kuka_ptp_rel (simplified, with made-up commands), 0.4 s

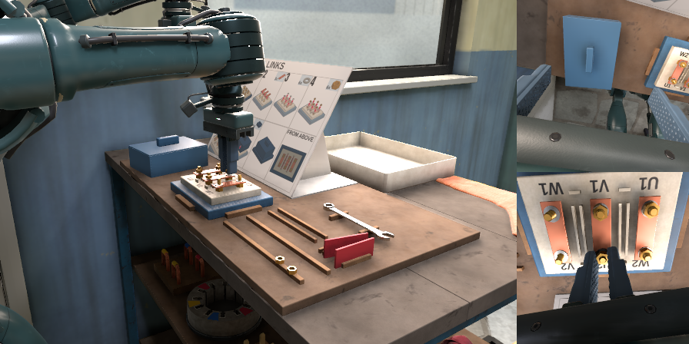R joints 92 -3 -100 65 -84 81 -123, 495 72 79, 0 0 -100, -18 98 0, 12. L joints 108 52 -89 83 -81 106 -147, 498 321 266, 0 0 -100, 0 -100 0, 110. Torso joints 387. Base. Camera 79 -711 355, 50 81 -31, 85 -53 0

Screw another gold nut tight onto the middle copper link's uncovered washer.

R: PTP_REL {A1 1.81, A2 -0.44, A3 -2.58, A4 -0.09, A5 2.80, A6 -1.47, A7 44.82}
R: GRIP(8.9)
L: PTP_REL {A1 0.16, A2 -0.11, A3 0.05, A4 -0.16, A5 0.06, A6 0.20, A7 -0.02}
SET_torso({t1 -1.6})
